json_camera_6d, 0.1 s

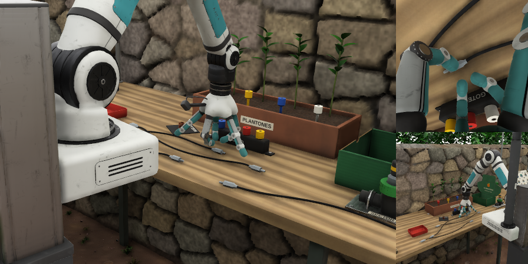R 51 32 1292, -7 94 35, 56 -25 79, 26, tips 0 -21 133, 111 -36 131, 13 17 133, -12 17 132, -111 -36 131. Base. Camera 476, 4 -94 -33
{"arm": {"position": [0.051, 0.032, 1.292], "rotation": [-0.823, -0.248, 0.511, 0.564, -0.253, 0.786], "gripper": 0.026, "thumb": [0.000, -0.021, 0.133], "index": [0.111, -0.036, 0.131], "middle": [0.013, 0.017, 0.133], "ring": [-0.012, 0.017, 0.132], "little": [-0.111, -0.036, 0.131]}, "base": [0.000, 0.000, 0.000]}

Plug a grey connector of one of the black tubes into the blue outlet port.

{"arm": {"position": [0.071, 0.025, 1.275], "rotation": [-0.823, -0.247, 0.511, 0.564, -0.252, 0.786], "gripper": 0.027, "thumb": [0.000, -0.021, 0.133], "index": [0.114, -0.036, 0.129], "middle": [0.013, 0.017, 0.133], "ring": [-0.012, 0.016, 0.133], "little": [-0.114, -0.037, 0.128]}, "base": [0.000, 0.000, 0.000]}
